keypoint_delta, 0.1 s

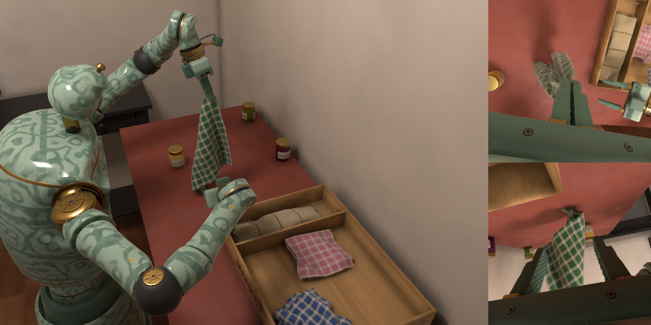R -81 760 872, -29 59 75, -93 0 -36, 60. L -104 551 1065, 30 95 -8, 35 -19 -92, 2. Base. Camera 906, 0 60 80, 100 1 0

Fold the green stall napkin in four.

R500500500 L500497500499501503503499495 B500500500
